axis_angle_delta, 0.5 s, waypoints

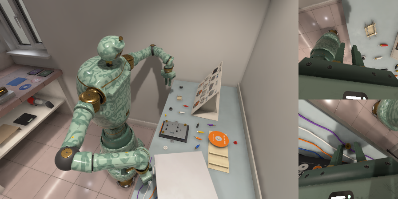R 432 -419 21, 0 1 -100, -73 69 1, 32. L 393 313 133, 1 0 -100, 91 -42 1, 21. Base. Camera 617 -753 857, -27 73 -63, 95 31 -5

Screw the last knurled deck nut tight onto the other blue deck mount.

right position: 0.0 0.0 -0.5; rotation: 0.00 -0.27 0.96 0.6; gripper: 0.9
left position: 0.0 0.0 0.0; rotation: -0.40 0.91 -0.12 0.7
base: 0.0 0.0 0.0
